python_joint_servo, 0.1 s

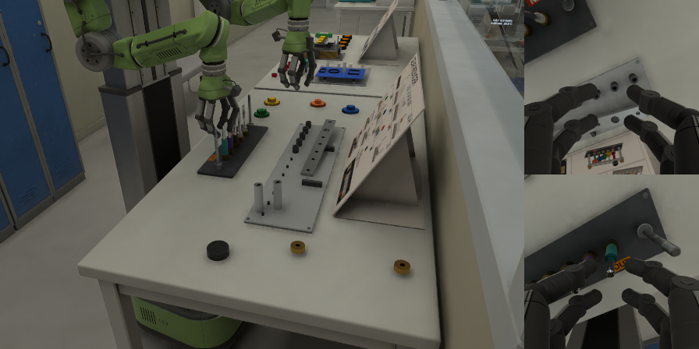R joints -14 -57 53 110 130 136 -111, 259 -149 98, -1 2 -100, -28 -96 -1, 26, tips 18 -21 146, 18 21 147, -18 18 146, -18 -19 146. L joints -17 -47 88 69 123 144 34, 378 103 165, -1 0 -100, 28 96 0, 29, tips 18 22 146, 18 -23 147, -18 -22 146, -18 22 146. Torso joints 823. Base. Camera 848 -1028 544, -41 77 -49, 89 45 -3
right.servo_j([-0.240, -0.995, 0.932, 1.919, 2.273, 2.372, -1.930])
right.gripper.move(0.026)
right.move_thumb(0.018, -0.021, 0.146)
right.move_index(0.018, 0.021, 0.147)
right.move_middle(-0.018, 0.018, 0.146)
right.move_ring(-0.018, -0.019, 0.146)
left.servo_j([-0.304, -0.819, 1.542, 1.208, 2.147, 2.516, 0.597])
left.gripper.move(0.029)
left.move_thumb(0.018, 0.022, 0.146)
left.move_index(0.018, -0.023, 0.147)
left.move_middle(-0.018, -0.022, 0.146)
left.move_ring(-0.018, 0.022, 0.146)
torso.move(0.823)
base.move(0.000, 0.000, 0.000)

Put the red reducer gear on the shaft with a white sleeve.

right.servo_j([-0.225, -1.053, 1.091, 1.895, 2.162, 2.523, -2.019])
right.move_middle(-0.018, 0.020, 0.147)
right.move_ring(-0.018, -0.021, 0.146)
left.servo_j([-0.197, -0.654, 1.487, 1.078, 2.182, 2.467, 0.527])
left.move_thumb(0.018, 0.023, 0.146)
left.move_index(0.018, -0.022, 0.147)
left.move_middle(-0.018, -0.023, 0.146)
